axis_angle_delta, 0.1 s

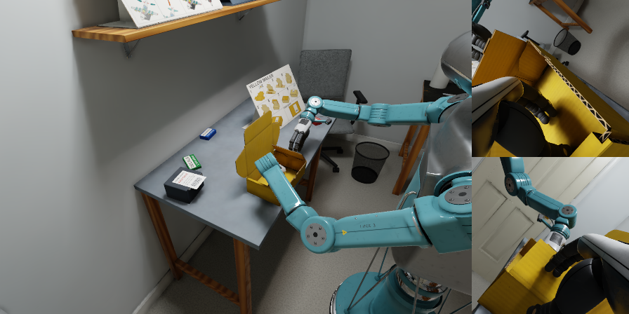R 557 -133 103, 2 46 -89, 4 89 46, 56, tips 15 12 125, 21 81 125, 4 84 125. L 582 35 19, 25 -4 -97, 6 100 -2, 44, tips 15 -17 124, 21 -76 125, 4 -76 125. Base. Camera 260 734 734, 47 -65 -60, -83 -55 -5

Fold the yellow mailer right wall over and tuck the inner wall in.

right position: 0.1 1.5 -1.6; rotation: 1.00 0.00 -0.03 1.5; gripper: 5.8; thumb: 0.0 0.0 -0.1; index: 0.0 0.2 0.0; middle: 0.0 0.3 0.0
left position: -0.1 0.1 -1.3; rotation: 0.04 0.97 -0.24 0.7; gripper: 4.5; thumb: 0.0 0.0 0.1; index: 0.1 -0.4 0.1; middle: 0.0 0.0 0.0
base: 0.0 0.0 0.0
